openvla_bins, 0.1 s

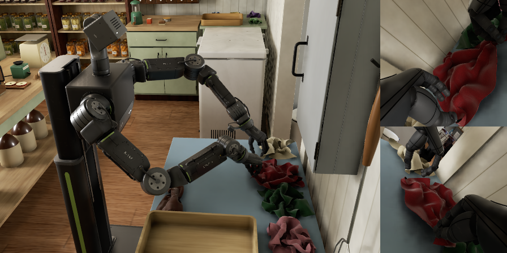R 248 183 1456, 16 85 51, 91 -32 26, 0, tips 11 36 105, 19 38 104, 3 44 106, -9 36 47, -18 35 43. L 291 112 1583, 10 90 43, -85 -15 51, 26, tips 13 -20 105, 20 -58 105, 5 -59 105, -8 -34 56, -18 -33 50. Base. Camera 1675, -3 -88 -47

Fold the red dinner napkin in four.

124 127 126 129 128 127 0 128 128 128 128 128 128 128 128 128 128 128 128 128 128 128 126 127 128 128 128 128 82 128 127 128 128 128 128 128 128 128 128 128 128 128 128 128 128 128 128
